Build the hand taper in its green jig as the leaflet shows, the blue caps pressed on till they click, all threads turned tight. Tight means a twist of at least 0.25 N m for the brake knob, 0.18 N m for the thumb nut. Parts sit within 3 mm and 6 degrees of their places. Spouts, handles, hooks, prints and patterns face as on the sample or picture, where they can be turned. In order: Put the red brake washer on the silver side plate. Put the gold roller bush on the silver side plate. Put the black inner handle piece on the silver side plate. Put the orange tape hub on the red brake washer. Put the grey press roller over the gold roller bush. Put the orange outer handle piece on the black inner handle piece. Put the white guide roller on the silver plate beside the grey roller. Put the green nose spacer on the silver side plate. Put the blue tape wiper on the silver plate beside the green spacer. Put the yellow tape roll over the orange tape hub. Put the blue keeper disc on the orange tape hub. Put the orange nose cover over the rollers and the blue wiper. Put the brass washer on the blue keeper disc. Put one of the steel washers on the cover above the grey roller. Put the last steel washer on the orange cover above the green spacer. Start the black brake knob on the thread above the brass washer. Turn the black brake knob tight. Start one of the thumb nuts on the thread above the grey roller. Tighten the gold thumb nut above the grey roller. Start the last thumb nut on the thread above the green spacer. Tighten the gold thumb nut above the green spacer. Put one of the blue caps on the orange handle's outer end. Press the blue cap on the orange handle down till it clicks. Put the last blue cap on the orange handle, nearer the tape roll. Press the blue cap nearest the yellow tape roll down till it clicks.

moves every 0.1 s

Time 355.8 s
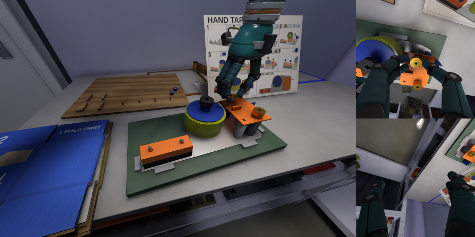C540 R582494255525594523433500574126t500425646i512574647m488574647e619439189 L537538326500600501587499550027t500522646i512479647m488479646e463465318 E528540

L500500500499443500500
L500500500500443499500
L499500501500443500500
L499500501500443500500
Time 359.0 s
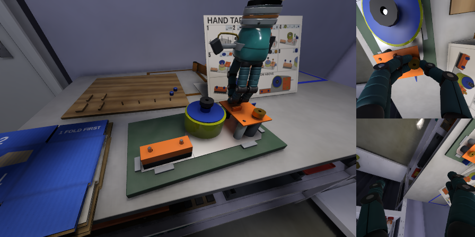C540 R582494255525594523433500574126t500425646i512574647m488574647e619439188 L537540327501600500510499600013t500515645i512485646m488484646e463465318 E528540

L500499499500557500500
L500499499501557500500m500525488
L500499498501557500500
L499499498500557501500
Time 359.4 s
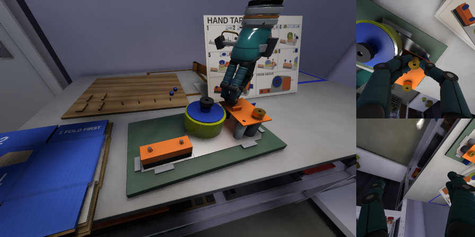C540 R585491249525594523433500574126t500425646i512574647m488574647e622437182 L540537321501600500581499558013t500515645i512486646m488484646e467463312 E528540

L499499498500558501500
L498499498500557501500
L498499498500557500500
L497499498500557500500
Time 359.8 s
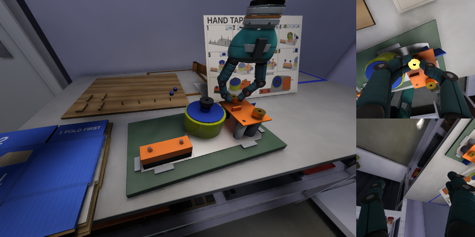C540 R582494255525594523433500574126t500425646i512574647m488574647e619440188 L537540326500600500597500477013t500515645i512485646m488484646e464467317 E528540

L497499498500557501500
L497499499500557501500e500496501
L497499499500557501500
L496499499501557500500
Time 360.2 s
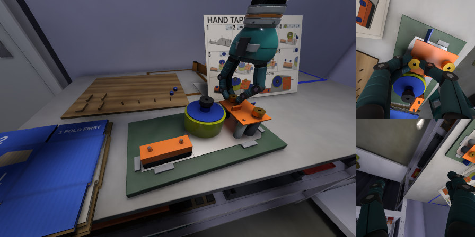C540 R582494255525594523433500574126t500425646i512574647m488574647e619439189 L537539326499600501557501418013t500515645i512485646m488484646e465466318 E528540

L496499499500557500500
L497499500500557501500
L497499500500557501500
L497499500500557501500
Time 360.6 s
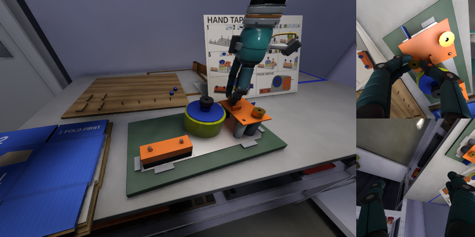C540 R582494255525594523433500574126t500425646i512574647m488574647e619439189 L537540326499600502475501403013t500515645i512485646m488484646e464466318 E528540

L497499501500557500500
L498499501500556500500
L498499501501554500500
L499499501501545501500
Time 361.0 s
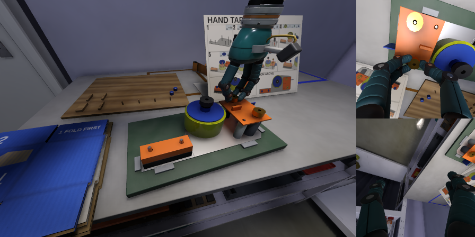C540 R582494255525594523433500574126t500425646i512574647m488574647e619439189 L536540326500600502412501452013t500515645i512485646m488484646e463466318 E528540

L499499501500533501500
L499499500500519500500
hold
hold
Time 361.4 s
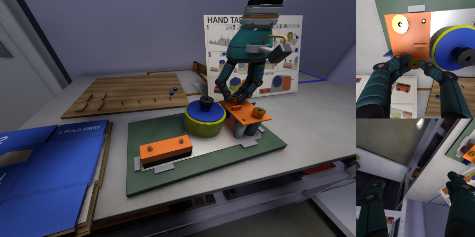C540 R582494255525594523433500574126t500425646i512574647m488574647e619439189 L536540326500600502402501482014t500515645i512485646m488484646e463466318 E528540

Lt500476488i500519492m500519492
Lt500492497i500507498m500507498
L499499500500499500500t500501500i500499500m500499500
L499499500500497500500t500502500i500498500m500499500
L499499500500489500500t500503500i500498500m500498500
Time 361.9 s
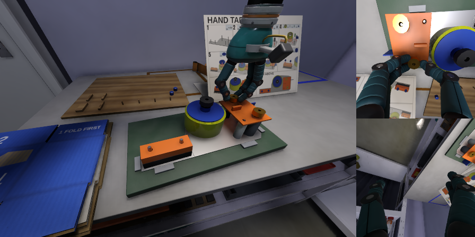C540 R582494255525594523433500574126t500425646i512574647m488574647e619439189 L536539326500600503403501478019t500517645i512482647m488480647e462466318 E528540

L500499500500478500500t500503499i500498499m500498499
L500498500500463500500t500502500
L500498499500451500500i500498499
L500498499500445500500t500501500m500501500e502496499
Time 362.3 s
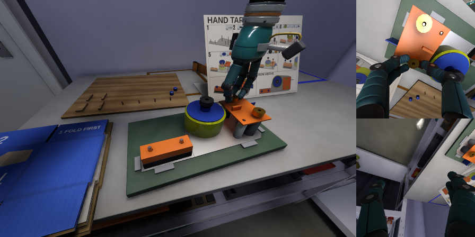C540 R582494255525594523433500574126t500425646i512574647m488574647e619439189 L536539326499600502432501427023t500520645i512479646m488479646e463466318 E528540

L500499500500442500500i500499500m500501500
L501500500500442499500
L501501499500442499500
L501500500500441500500i500501500
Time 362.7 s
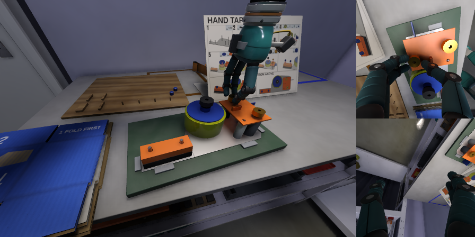C540 R582494255525594523433500574126t500425646i512574647m488574647e619439189 L536539326499600502512502401024t500520645i512479646m488480646e464466318 E528540

L501499500500441500500t500501500
L501499500500442499500t500502501i500500501m500499501
L501500500500442499500
L501500500500441500500
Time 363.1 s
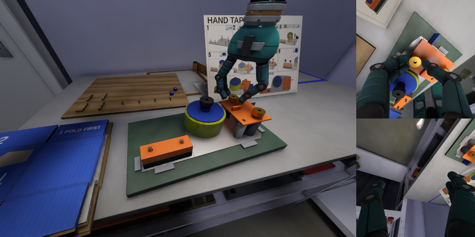C540 R582494255525594523433500574126t500425646i512574647m488574647e619439189 L537539326499600501584501445026t500522645i512479647m488479647e464466318 E528540

L501500500500441500500
L501499501500442499500
L500500501500442499500i500499500
L500500501500441500500
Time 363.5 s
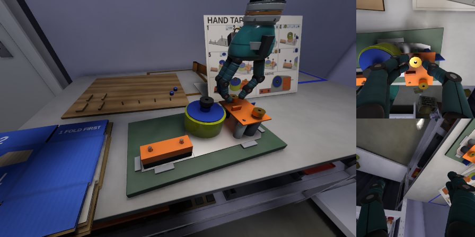C540 R582494255525594523433500574126t500425646i512574647m488574647e619439189 L537539326500600500598500518026t500522646i512479647m488479647e464466318 E528540

L500500501500441500500e501496500
L500500501500442500500
L500501501500445500500
L499502500500454500500
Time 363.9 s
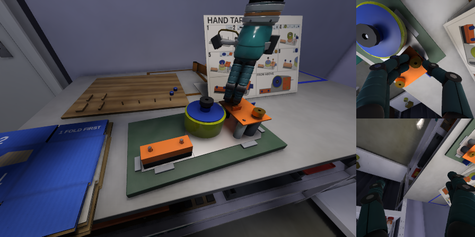C540 R582494255525594523433500574126t500425646i512574647m488574647e619439189 L537539326500600501543499590027t500522646i512478647m488479647e464465318 E528540

L499502500500466500500
L500501500500482500500
L500500500500494500500
hold
